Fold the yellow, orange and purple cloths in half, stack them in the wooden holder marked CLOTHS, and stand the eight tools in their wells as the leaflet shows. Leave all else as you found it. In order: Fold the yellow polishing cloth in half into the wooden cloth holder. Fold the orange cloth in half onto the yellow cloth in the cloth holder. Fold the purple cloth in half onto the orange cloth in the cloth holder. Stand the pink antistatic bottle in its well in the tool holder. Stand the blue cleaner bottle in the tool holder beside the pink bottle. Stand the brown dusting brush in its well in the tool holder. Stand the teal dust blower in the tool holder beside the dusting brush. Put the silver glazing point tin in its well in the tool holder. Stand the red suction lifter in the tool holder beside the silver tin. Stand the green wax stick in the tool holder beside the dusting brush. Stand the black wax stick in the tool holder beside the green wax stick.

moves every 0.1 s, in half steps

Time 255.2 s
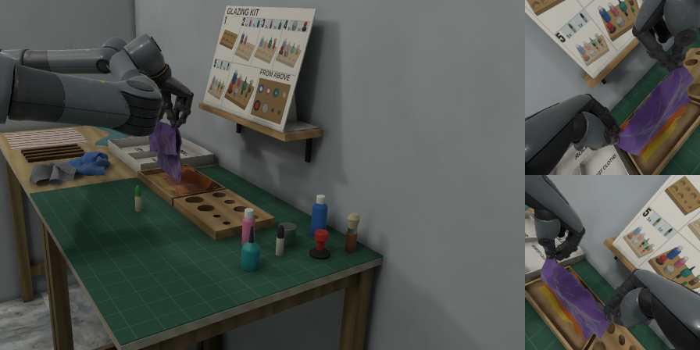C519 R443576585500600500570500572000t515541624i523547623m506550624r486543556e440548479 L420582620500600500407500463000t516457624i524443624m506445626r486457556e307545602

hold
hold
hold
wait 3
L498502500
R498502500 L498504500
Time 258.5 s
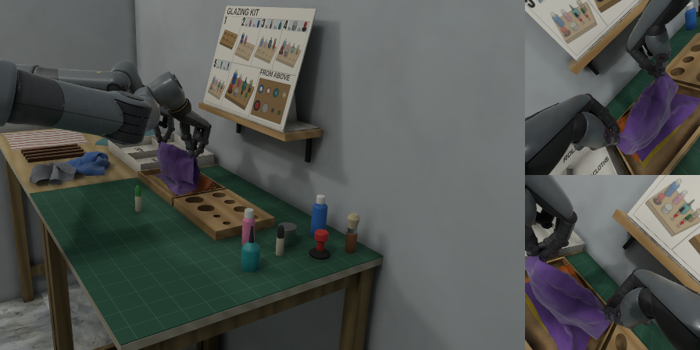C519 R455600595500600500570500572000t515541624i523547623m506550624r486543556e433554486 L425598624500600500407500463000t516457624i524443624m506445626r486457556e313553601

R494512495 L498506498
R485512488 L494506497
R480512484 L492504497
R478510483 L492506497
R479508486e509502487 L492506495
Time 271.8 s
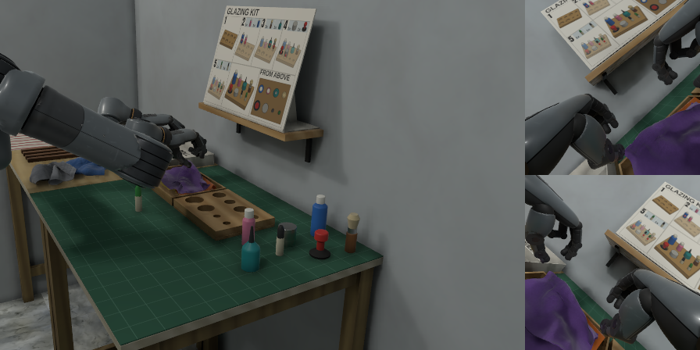C519 R455605594538584539558446560029t517524623i526569625m506569624r487541567e446571473 L435604630550584520422554469028t517476623i526431625m506431624r487460566e305578591

R474498483e501504490 L476500483 B515500500
R474500483e501508490 L476500483 B514500499
R475498485e501506492 L476498483 B514500499
R479500486e499506492 L479498486 B513500500
R483500488e499504494 L483500488 B511500500
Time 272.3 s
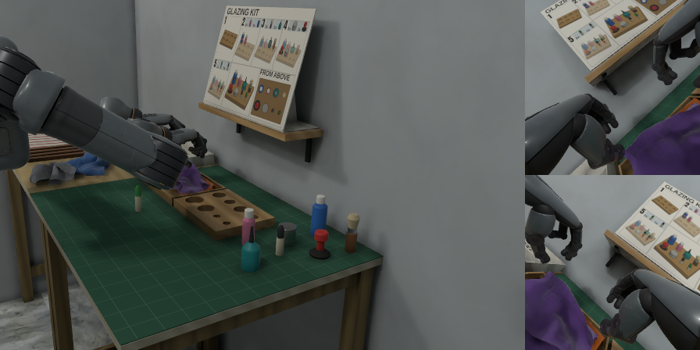C519 R455605594538584539559446560029t517524623i526569625m506569624r487541567e453572475 L435603630550584520422554469028t517476623i526431625m506431624r487460566e305578593

R485500490e500502496 L485502490 B509500500
R487498492 L485500492 B508500500
R491498493 L491498495 B506500500
L496500496
R498500498 L498500498
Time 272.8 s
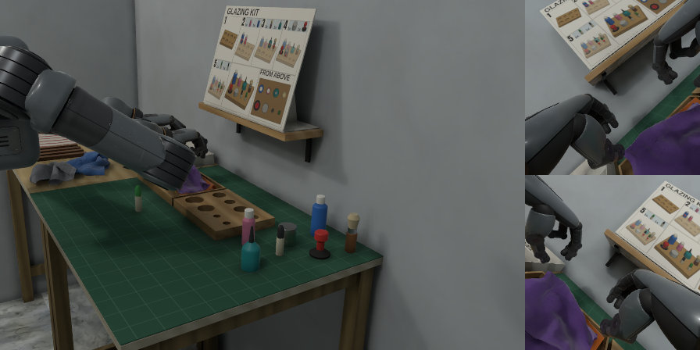C519 R456605594538584538559446560029t517524623i526569625m506569624r487541567e456573476 L436604630550584520422554469028t517476623i526431625m506431624r487460566e305578593

hold
hold
hold
hold
Le500506496
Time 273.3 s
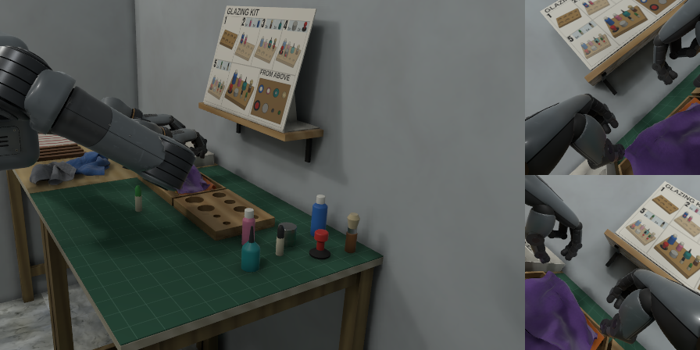C519 R455605594538584538559446560029t517524623i526569625m506569624r487541567e456573476 L435604630550584520422554469028t517476623i526431625m506431624r487460566e305578593

Le504524482
Le509540469
Le514544463
L500500498e517546460
Le521548458
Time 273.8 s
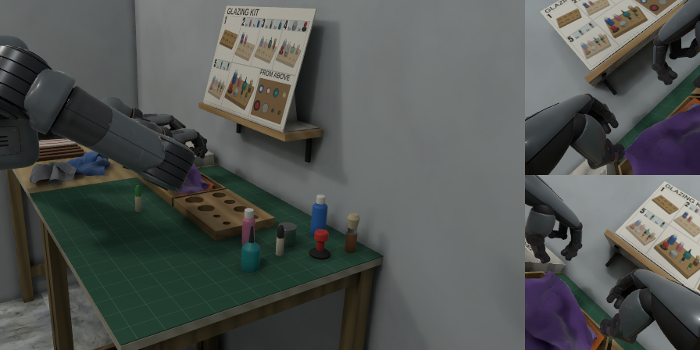C519 R455605594538584538559446560029t517524623i526569625m506569624r487541567e456573476 L435604630550584520422554469028t517476623i526431625m506431624r487460566e308587586

Le525548455
Le532546451
R500498496t499494500i501506500m500507500 L500498498e526532463
R503498490498500502500t499492500i501509500m500509500 L500498498500502502500e511510487
R506494479496500504500 L496494498500506504500e497492510
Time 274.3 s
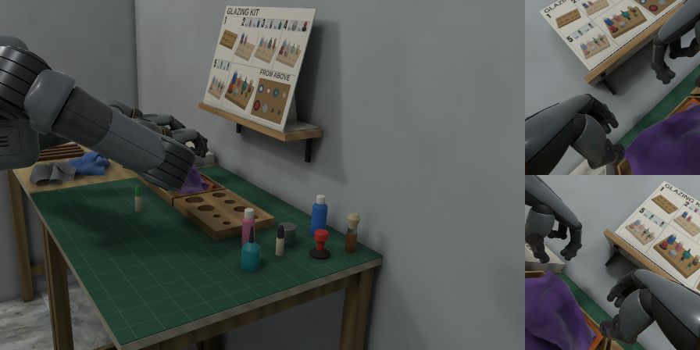C519 R456604593538585538559447561038t517520623i526574625m506574624r487541567e456573475 L435604630550584520421554469028t517476623i526431625m506431624r487460566e313597576

R508488467493500507500 L492490497498508504500e485482523
R513484453491500509500i500501500 L489488493497510506500
R519480440489500511500 L487486489497514508500
R524482430487500513500e525478438 L485484488497516510500
R528484429486500515500e525472434 L485486488497518510500
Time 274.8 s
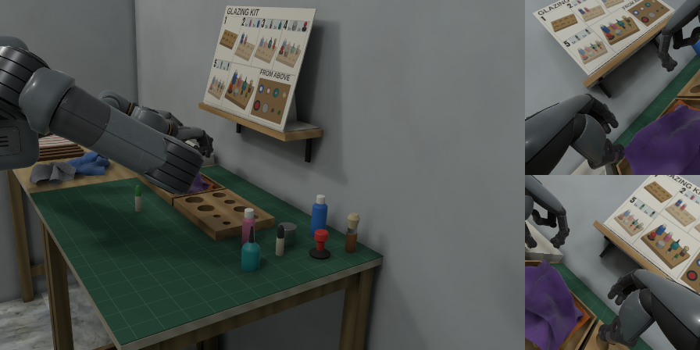C519 R460601579530591530563458565045t516516623i526578625m506578624r487541567e462570463 L432601628546588513415548477028t517476623i526431625m506431624r487460566e308589584

R532488429486500515500e521472434 L485488488497520510500
R534494429489500513500e515474433 L485490490499520510500
R536498430489502511500e511472433 L487490491499518508500
R538500430489502511500 L487490487499518508500
R540498430489504511500 L487492487499520510500
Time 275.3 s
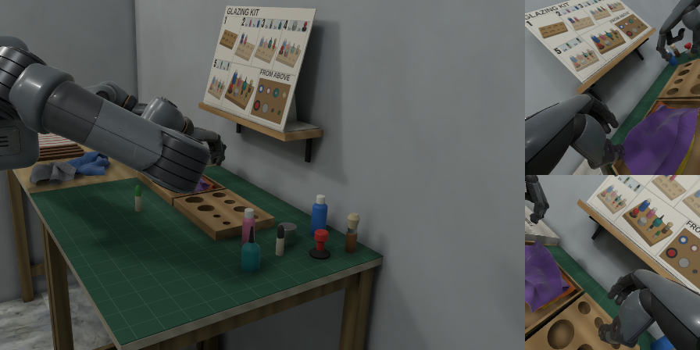C519 R469599559519596520567473569045t516516623i526578625m506578624r487541567e466562444 L428598624540591504409540493028t517476623i526431625m506431624r487460566e303577593

R540500428489504511500 L489492487499520510500
R542500430489506511500 L489494489499520508500
R542500430489506509500e496458441 L489496487499520506500
R542498430491506509500 L491494487499520506500
R544498430491506509500 L491496487501520508500
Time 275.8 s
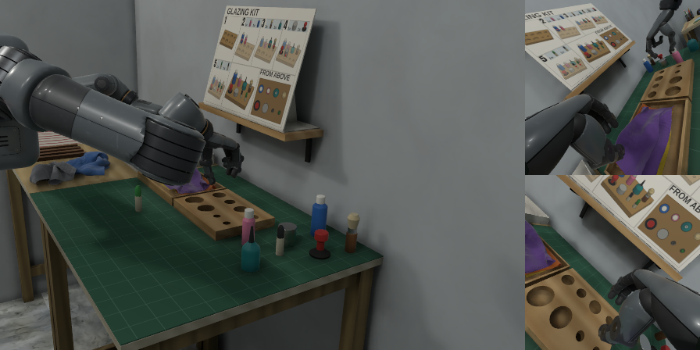C519 R480599539510599510573486567045t516516623i526578625m506578624r487541567e465552427 L425597620533594496406534510028t517476623i526431625m506431624r487460566e303570598

R544502434491506509500 L491498489501520508500
R543502436493506509500 L493498489499520506500
R543508436493504507500 L493498489499518506500
R541518438493504507500 L493500489502518504500
R536524446495504508500 L495500491502516504500
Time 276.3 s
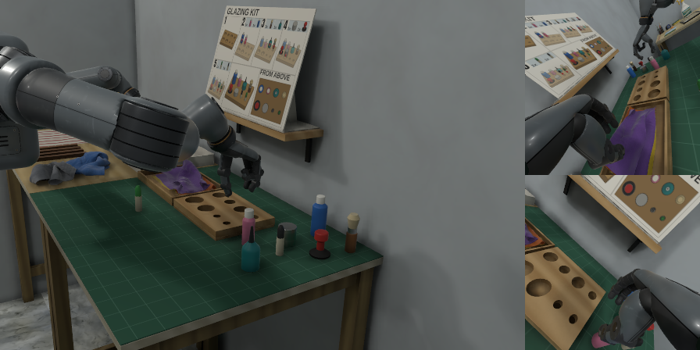C519 R492601522503600503576496564045t516516623i526578625m506578624r487541567e461543415 L423597617527596492408528528028t517476623i526431625m506431624r487460566e305567600

R529526455495504506500e490478481 L497498494500512504500
R521522470e493486487 L499500494500508502500
R514512481498502502500 L498500498502506500500
R505508489
hold
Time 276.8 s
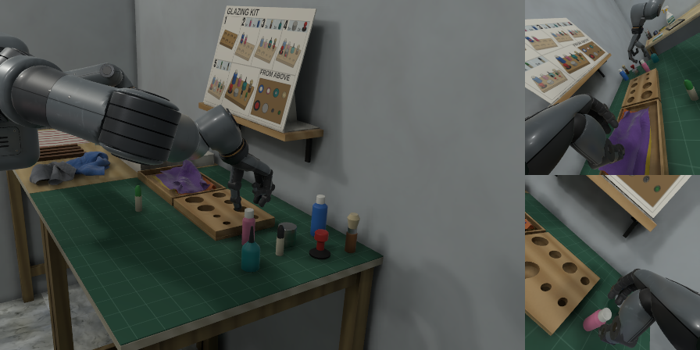C519 R497606514500600500578500563045t516516623i526578625m506578624r487541567e459540411 L422596615524597491410526535028t517476623i526431625m506431624r487460566e306567601

L500500498
hold
hold
R500504500
R498512500
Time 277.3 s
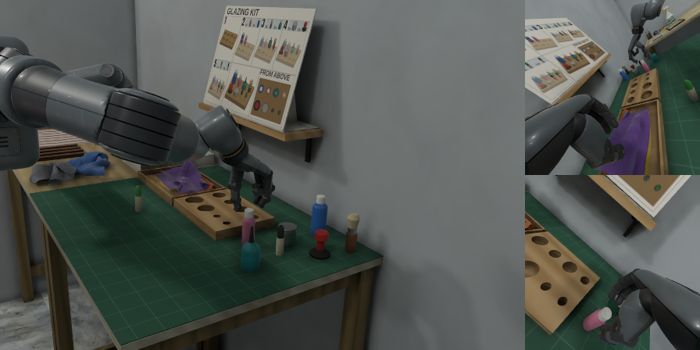C519 R497606514500600500578500563045t516516623i526578625m506578624r487541567e459540411 L422596615525597491410526535028t517476623i526431625m506431624r487460566e306567601

R498520502
R498526502
R498528500
R498530500
R500528500
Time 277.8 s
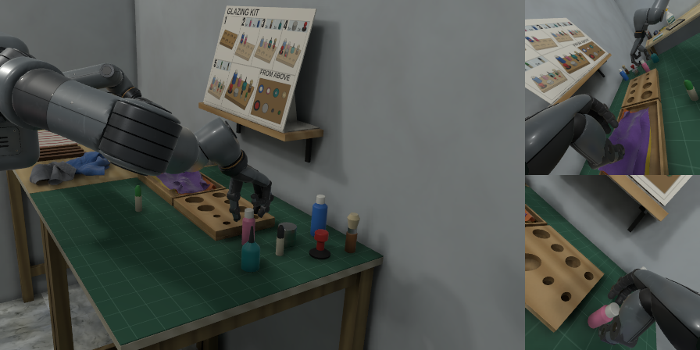C519 R496613514500600500578500563045t516516623i526578625m506578624r487541567e459544412 L422596615525597491410526535028t517476623i526431625m506431624r487460566e306567601

R500526500
R500522500
R500516500
hold
hold
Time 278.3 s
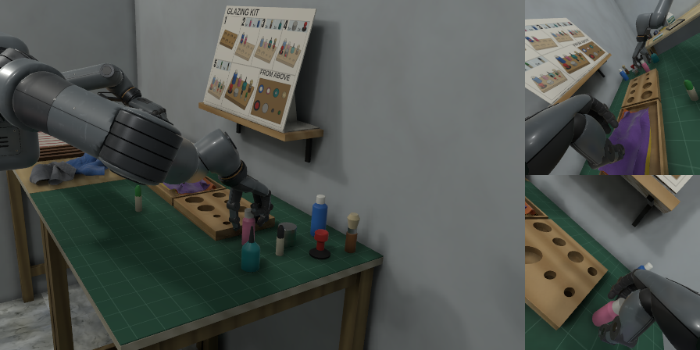C519 R497618514500600500578500563045t516516623i526578625m506578624r487541567e459547413 L422596615524597491410526535028t517476623i526431625m506431624r487460566e306567601

hold
Rt501505500i500495500m500495500
hold
Ri500495500m500495500
Rt500504500i500495500m500495500
Ri500495500m500495500
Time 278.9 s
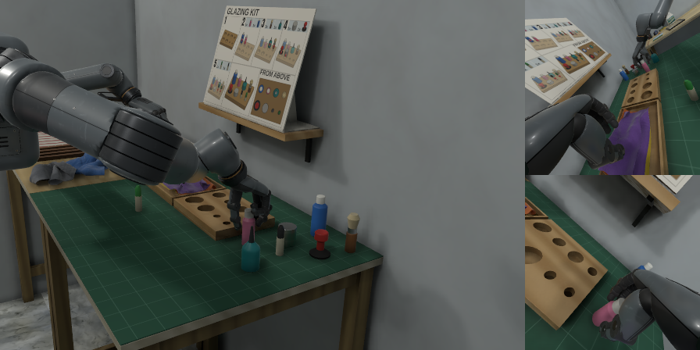C519 R497618514500600500578500563035t517521623i526572625m506572624r487541567e459547413 L422596615525597491410526535028t517476623i526431625m506431624r487460566e306567601

Rt500503500i500495500m500495500
Rt500504500i500495500m500495500
Rt500504500i500495500m500495500
Rt500504500i499495500m500495500
Rt500499500i499494500m500500499
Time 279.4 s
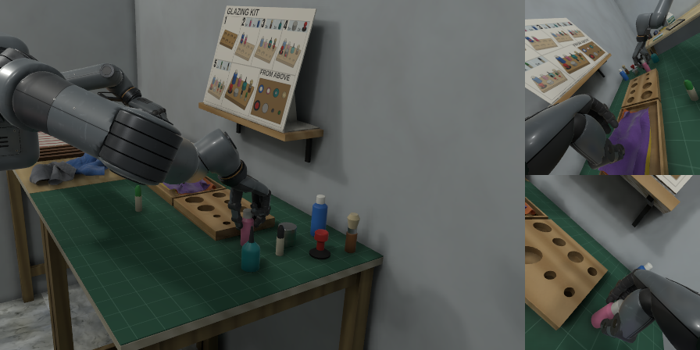C519 R497618514500600500578500563024t517524624i525565625m506565625r487541567e459547413 L422596615525597491410526535028t517476623i526431625m506431624r487460566e306567601

Rt500504499i500498499m500499499r500500499
Rt501508498i500498499m500497499r500500497
Rt501508499i500500499m500498500
Rt501505499r500500497
Rt500505499i500498499r500500497
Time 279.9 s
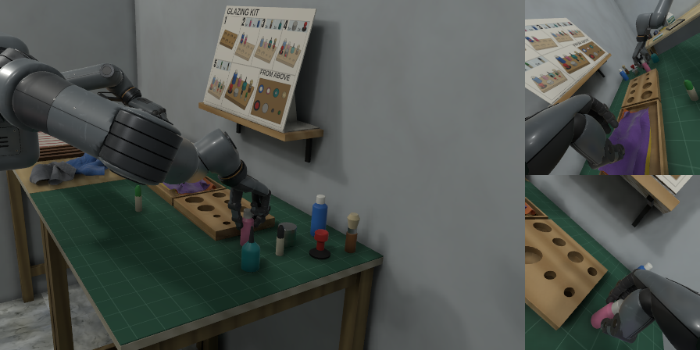C519 R497618514500600500578500563024t517525623i525565625m506565625r487541564e459547413 L422596615525597491410526535028t517476623i526431625m506431624r487460566e306567601

Ri500497499m500497499r500500497
R500502500r500500497
R500498500
R500492500r500501498
R500482500500500498500r500501498
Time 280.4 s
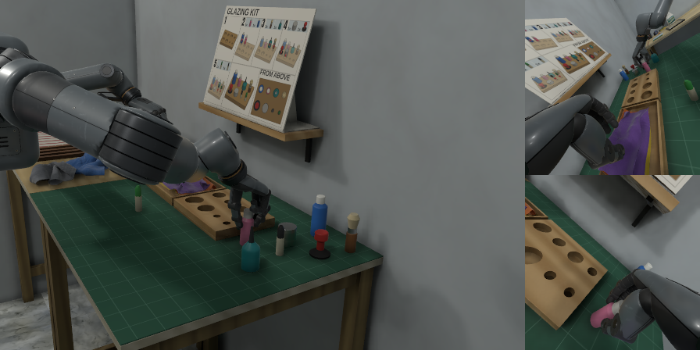C519 R497617514500600500578500563023t517525623i525565624m506565625r487541560e459547412 L422596615525597491410526535028t517476623i526431625m506431624r487460566e306567601

R498470502t501506499
R495462511500500498500
R493458523500502498500
R492462537500504500500t500507499m500496499r500501499
R491470549500506500500i500497499
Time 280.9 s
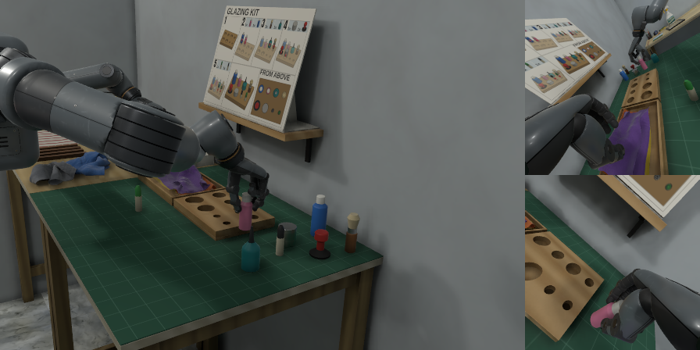C519 R495608519501600500579499562023t517525623i525565624m506565625r487542558e461545415 L422596615525597491410526535028t517476623i526431625m506431624r487460566e306567601

R488480557t500508498i500496499m500495498r500501498e523516547
R486490557500504500500
R486498555500504500500
R486500557
R485500559500502498500 L500500500
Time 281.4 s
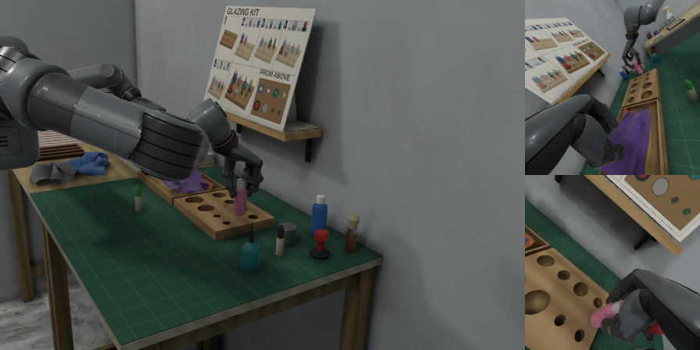C519 R491606534501600500581499559023t517525623i525565624m506565624r486543557e466551428 L422596615524597491410526535028t517476623i526431625m506431624r487460566e306567601

R485500561500504500500
R485500559500504500500
R485498559
R485498559e508508559
R485500559500502500500e506504559
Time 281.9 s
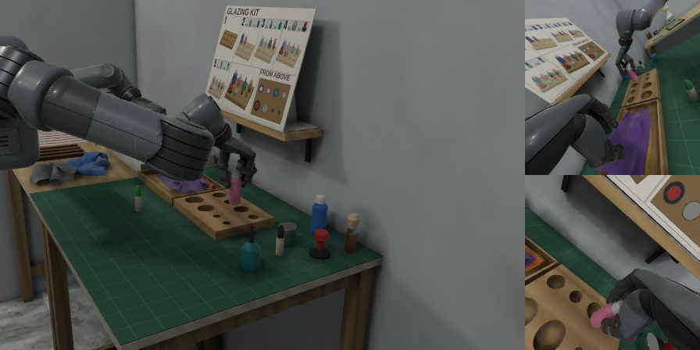C519 R487606550501600500582499557023t517525623i525565624m506565624r486543557e468556445 L422597615524597491410526535028t517476623i526431625m506431624r487460566e306567601

R488502555
R486504553
R489510545
R492516537
R493518527
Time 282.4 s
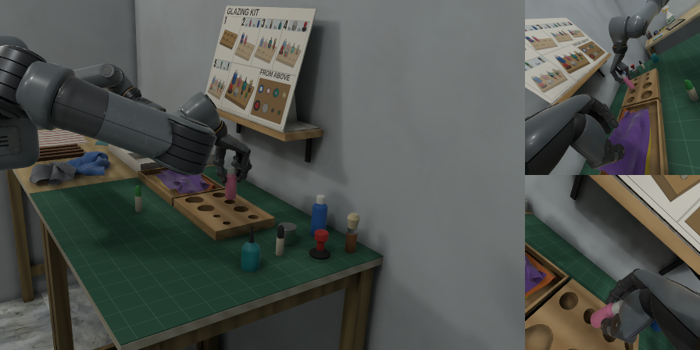C519 R484608564501600500583499556023t517525623i525565624m506565624r486543557e467559459 L422597615524597491410526535028t517476623i526431625m506431624r487460566e306567601

R496512518
R497506508
hold
hold
R500498500
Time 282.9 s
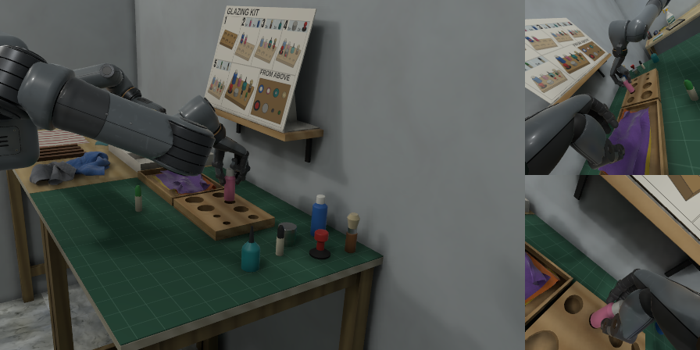C519 R483610566501600500583499556023t517525623i525565624m506565624r486543557e466560461 L422597615525597491410526535028t517476623i526431625m506431624r487460566e306567601

hold
R500500502
R502502502496500498500
R502504502
R500506502
R500506500
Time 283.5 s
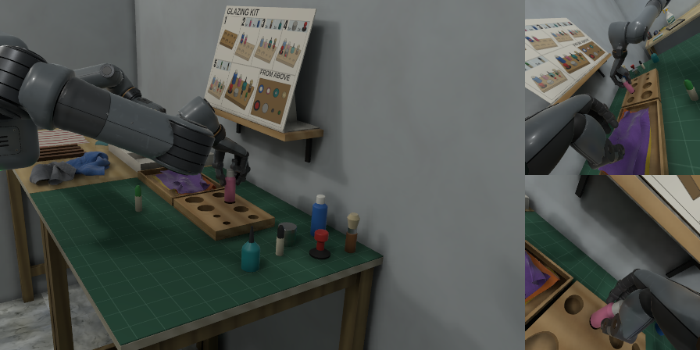C519 R483611567502600498583499556023t517525623i525565624m506565624r486543557e466560462 L422597615525597491410526535028t517476623i526431625m506431624r487460566e306567601

hold
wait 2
R500500498
R500502498
R500504498
R500506498
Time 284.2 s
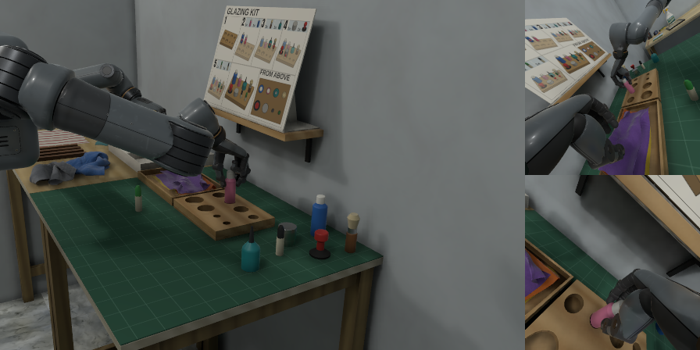C519 R484612566502600498583499556023t517525623i525565624m506565624r486543557e466561462 L422597615525597491410526535028t517476623i526431625m506431624r487460566e306567601

R500508500
R500510500
R498512500
R498514500
R500512500
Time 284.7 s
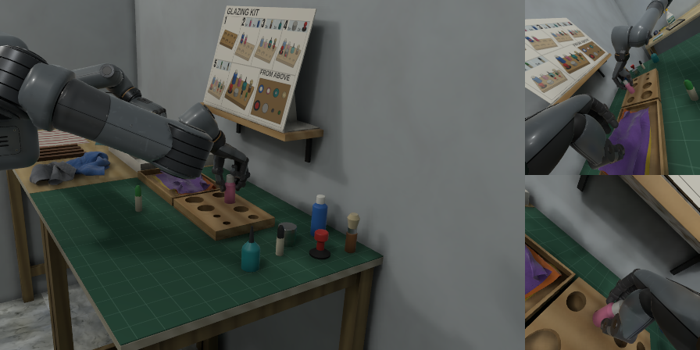C519 R483615566502600498583499556023t517525623i525565624m506565624r486543557e466562462 L422597615525597491410526535028t517476623i526431625m506431624r487460566e306567601

R500510500
R500506500
R500504498
hold
hold
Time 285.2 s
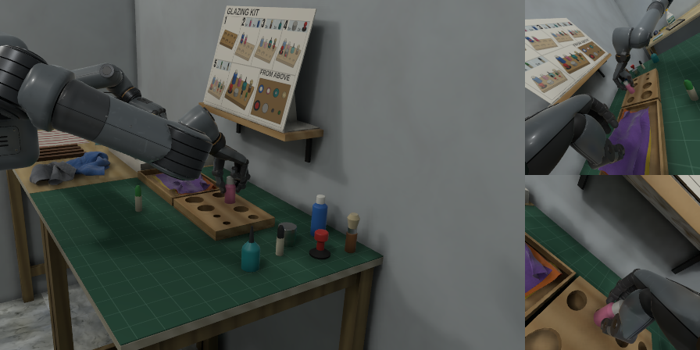C519 R484616566502600498583499556023t517525623i525565624m506565624r486543557e465563462 L422597615525597491410526535028t517476623i526431625m506431624r487460566e306567601

R500502500
hold
Rt501506499i500498500
Rt500502500i500499500m500499500
Rt500499500i500501500m500501500
Rt500499500i500501500
Rt500498500i500502500m500502500
Rt500498500i500503500m500503500
Rt500494500i501507500m500508500r500499502
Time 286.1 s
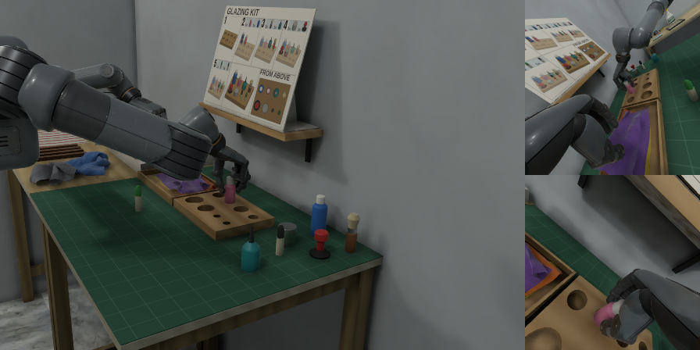C519 R484617566502600498583499556029t517523623i525568624m506568624r486543557e465563462 L422597615525597491410526535028t517476623i526431625m506431624r487460566e306567601

Rt500489500i501512500m500513500r500499505
Rt500491500i501512500m500512500r500497506
Rr500498506
Rr500499505
Rr500500504
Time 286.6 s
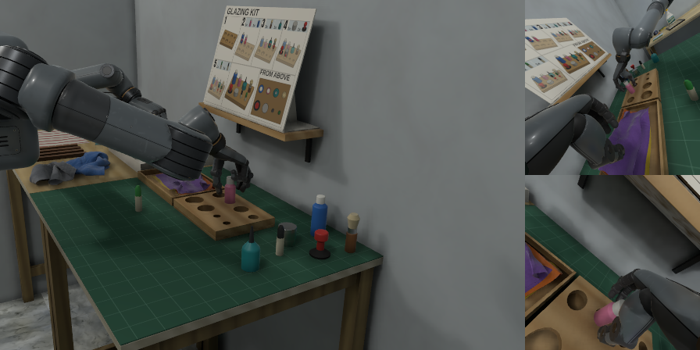C519 R484616566502600498583499556051t517513623i527580624m506581624r487540565e465563462 L422597615525597491410526535028t517476623i526431625m506431624r487460566e306567601

hold
hold
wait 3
R500496500
R500488500
R498478498e508482501
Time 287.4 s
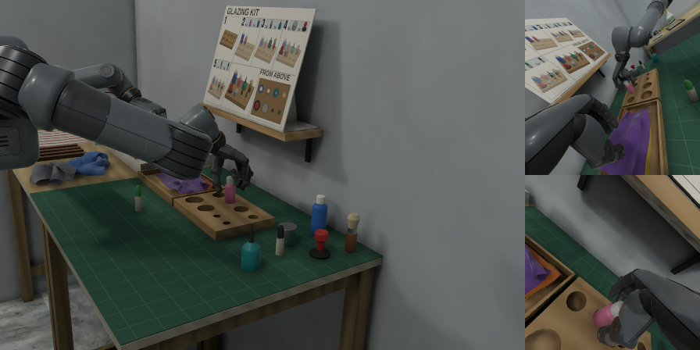C519 R483615567502600498583499556052t517513623i527581624m506581624r487540566e465562462 L422597615525597491410526535028t517476623i526431625m506431624r487460566e306567601

R498468498e508480499
R500456496
R501448492500498502500
R506450481502490502500
R514458467504484502500
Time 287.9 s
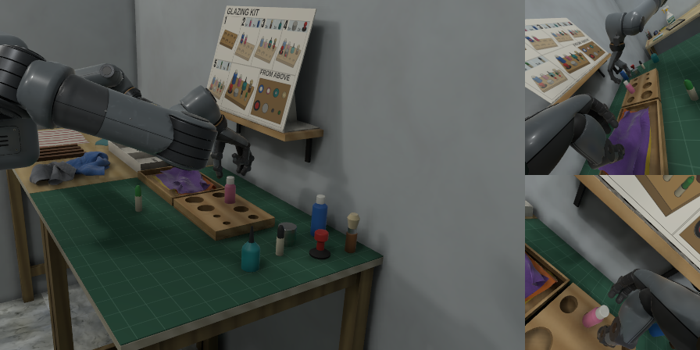C519 R484602564501600499580499560052t517513623i527581624m506581624r487540566e468557459 L422597615525597491410526535028t517476623i526431625m506431624r487460566e306567601

R519474454502480502500
R524488444500478502500
R529494437498476500500
R534496431496476498500e498468425
R536496430496474498500
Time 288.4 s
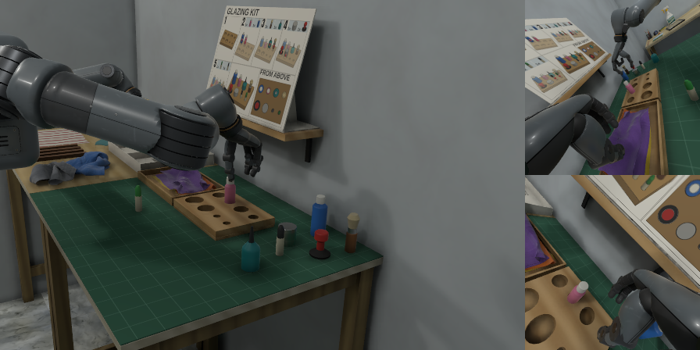C519 R492599547502600498565500576052t517513623i527581624m506581624r487540566e469551440 L422597615525597491410526535028t517476623i526431625m506431624r487460566e306567601

R538498428496474498500
R538498430498474496500
R540496434498474496500
R545498437496474498500
R553496439496474496500
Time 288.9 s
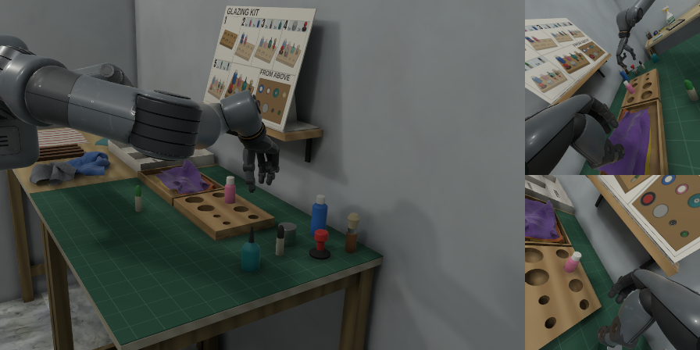C519 R504599529507600497544500590052t517513623i527581624m506581624r487540566e466542423 L422596615525597491410526535028t517476623i526431625m506431624r487460566e306567601

R563496443498472496500
R568498447498472496500
R569498459498474496500
R565498473498478496500
R559498492498482496500
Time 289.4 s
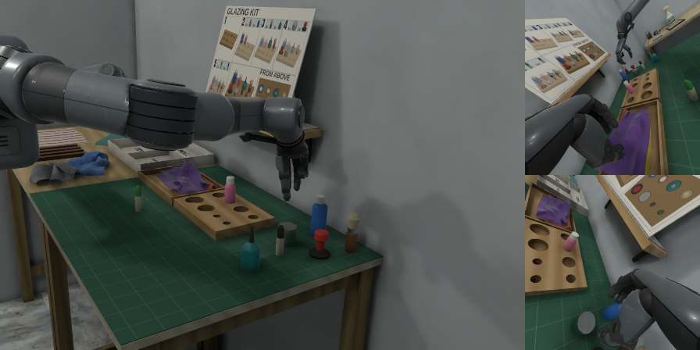C519 R522598518511599498523499597052t517513623i527581624m506581624r487540566e465538421 L422596615525597491410526535028t517476623i526431625m506431624r487460566e306567601

R551498512498486498500
R553500530498490500500e524510559
R556502542498492500500
R553504544
R544506539500498498500
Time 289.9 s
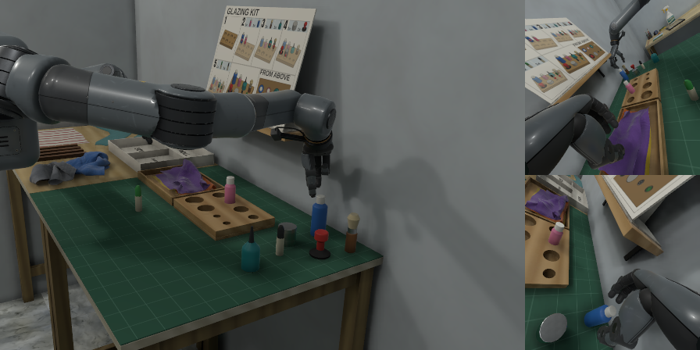C519 R536598528511599498515501599052t517513623i527581624m506581624r487540566e470541437 L422597615524597491410526535028t517476623i526431625m506431624r487460566e306567601

R531508530500498498500
R520512520
R513514511
R507512507
hold
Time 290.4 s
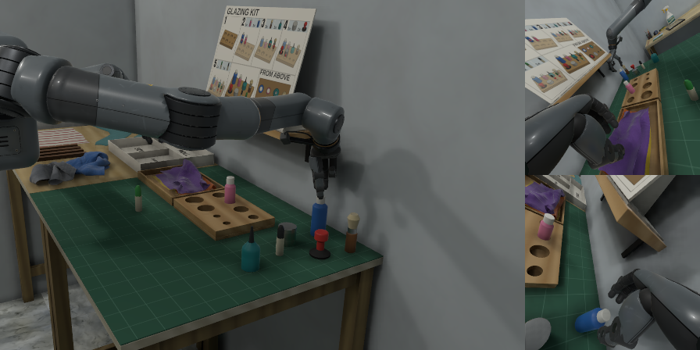C519 R541602532512599498514500599052t517513623i527581624m506581624r487540566e471544447 L422597615524597491410526535028t517476623i526431625m506431624r487460566e306567601

hold
hold
hold
R500506498
R500512498
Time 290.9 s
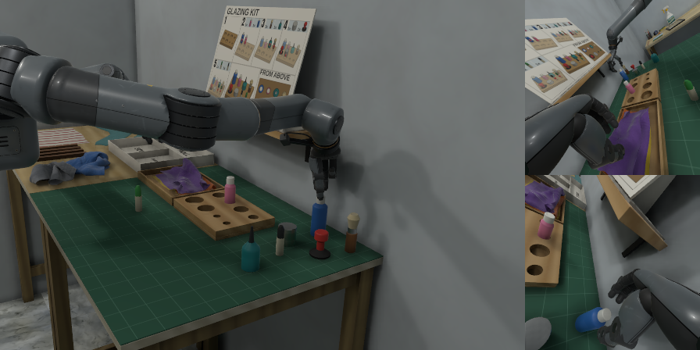C519 R541602532512599498514500599052t517513623i527581624m506581624r487540566e471545447 L422597615525597491410526535028t517476623i526431625m506431624r487460566e306567601

R500520498
R500524496
R500528496
R500528500
R498528502
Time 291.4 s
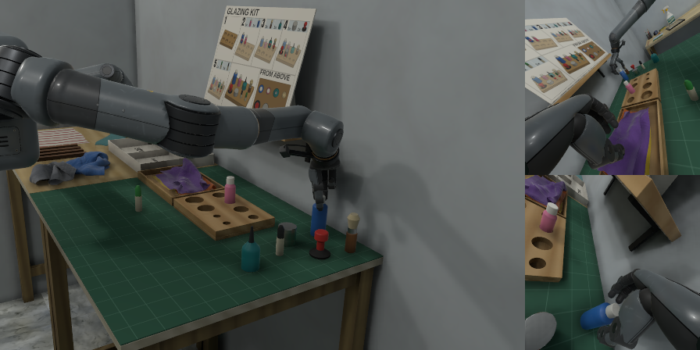C519 R541609531512599498514500599052t517513623i527581624m506581624r487540566e471548448 L422597615525597491410526535028t517476623i526431625m506431624r487460566e306567601

R498526500
R500522498
R500514500
R500506500
R500502500
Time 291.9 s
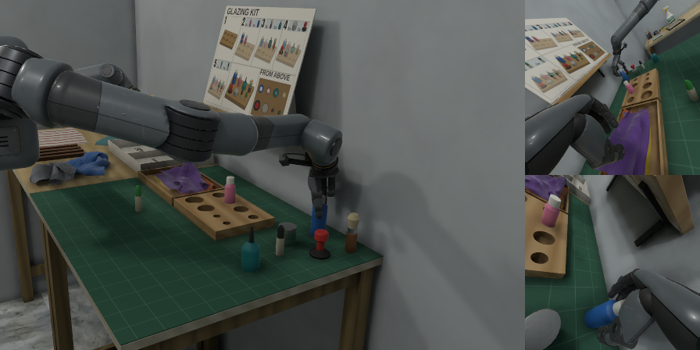C519 R541614531512599498514500599052t517513623i527581624m506581624r487540566e470550449 L422597615524597491410526535028t517476623i526431625m506431624r487460566e306567601

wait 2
Rt500503500i500497500m500497500
Rt500505500i500495500m500495500
Rt500505500
Rt500505500i500495500m500495500
Rt500504500i500495500m500495500
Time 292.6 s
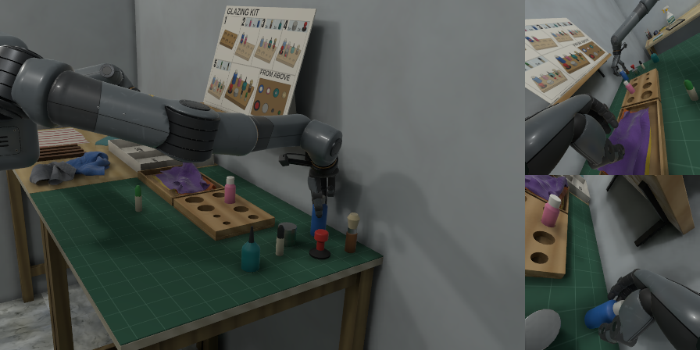C519 R541614531512599498514500599040t517518623i526575625m506575624r487540566e470550449 L422597615525597491410526535028t517476623i526431625m506431624r487460566e306567601

Rt500503500m500495500
Rt500503500i500496500m500495500
Rt500504500i500496500m500495500
Ri500496500m500500501
Rt500499500i500495500m500501500
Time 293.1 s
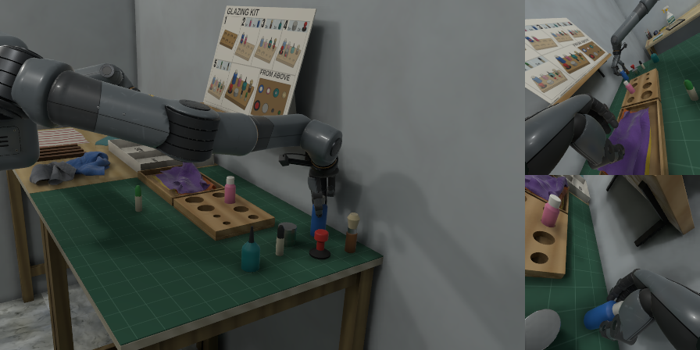C519 R541614531512599498514500599033t517521624i526570625m506571625r487540566e470550449 L422597615525597491410526535028t517476623i526431625m506431624r487460566e306567601

Rt500503500i500499500m500498499
Rt501508498i500498499m500495498r500500498
Rt501507499i500500499m500497499r500500497
Rt501505500
Rt500504500i500498500r500500497
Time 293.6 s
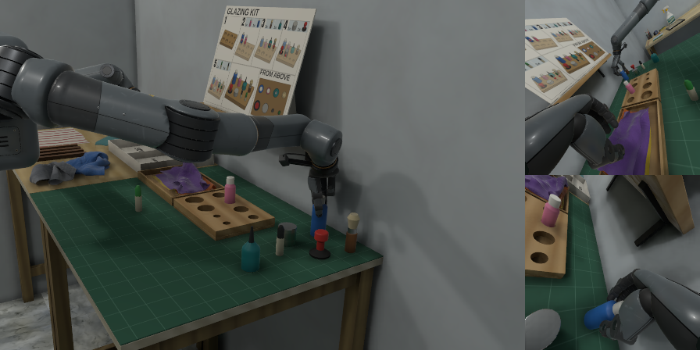C519 R541614531512599498514500599032t517522624i526570624m506570624r487540564e470550449 L422597615525597491410526535028t517476623i526431625m506431624r487460566e306567601

Rt500505499i500497500m500497499r500500497
Rt500506499
Rt500507498i500496499m500495499r500500497
R500496500t500507499
R500490500r500501498
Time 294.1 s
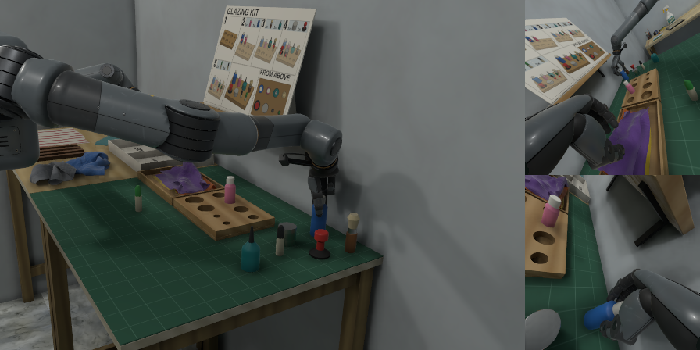C519 R541613531512599498514500599031t517521623i526569624m506570624r487540560e470550449 L422597615524597491410526535028t517476623i526431625m506431624r487460566e306567601

R498478500t501508499r500501498
R496470498
R494460495r500501498e504476484
R493454491t501509499i500496500
R480450484500502502500t501510498r500501499
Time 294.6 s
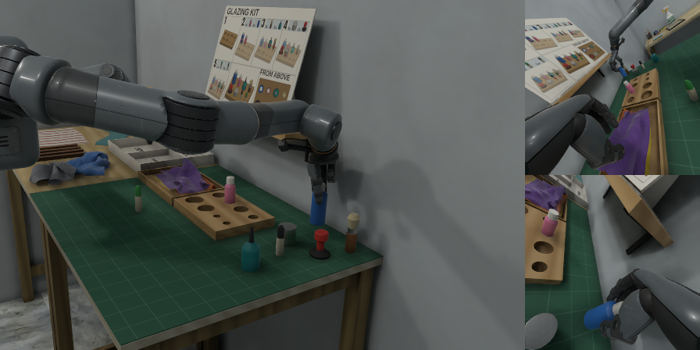C519 R539604530512599498514500599031t517522624i526569625m506570625r487542557e471545445 L422597615524597491410526535028t517476623i526431625m506431624r487460566e306567601

R465452474500504502500m500495499r500501499
R451466468500508500500
R441482471500512500500
R430492478500516502500
R423496487500518502500
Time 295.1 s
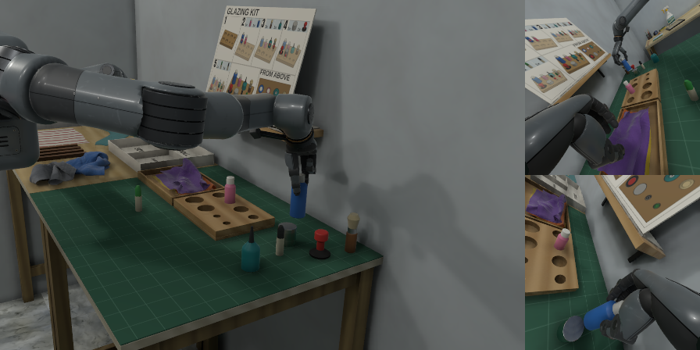C519 R524597523512599496525501597031t517522623i526569625m506570625r486543556e467539427 L422597615524597491410526535028t517476623i526431625m506431624r487460566e306567601

R424498498500518500500e484480460
R429498506500518500500
R430500514500518502500
R429504522500518502500
R430504532500516500500
